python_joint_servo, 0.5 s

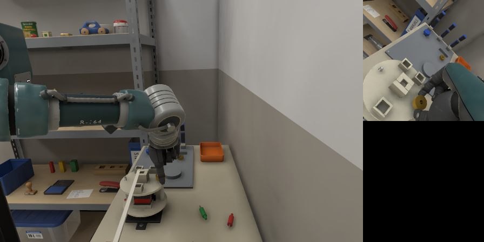R joints 51 73 -63 93 114 -65 -73, 468 -305 103, 1 -1 -100, 18 98 0, 11, tips 12 28 125, 17 62 126, 7 44 70, -10 41 61, -22 41 56. Torso joints 813. Base. Camera 389 -793 397, 26 92 -30, 96 -29 -4
arm.servo_j([0.892, 1.278, -1.101, 1.627, 1.986, -1.128, -1.267])
arm.gripper.move(0.011)
arm.move_thumb(0.012, 0.028, 0.125)
arm.move_index(0.017, 0.062, 0.126)
arm.move_middle(0.007, 0.044, 0.070)
arm.move_ring(-0.010, 0.041, 0.061)
arm.move_little(-0.022, 0.041, 0.056)
torso.move(0.813)
base.move(0.000, 0.000, 0.000)

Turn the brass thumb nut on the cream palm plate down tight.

arm.servo_j([0.891, 1.280, -1.101, 1.629, 1.986, -1.127, -1.266])
arm.gripper.move(0.017)
arm.move_thumb(0.014, 0.023, 0.124)
arm.move_index(0.017, 0.067, 0.126)
arm.move_middle(0.007, 0.044, 0.069)
arm.move_little(-0.021, 0.041, 0.055)
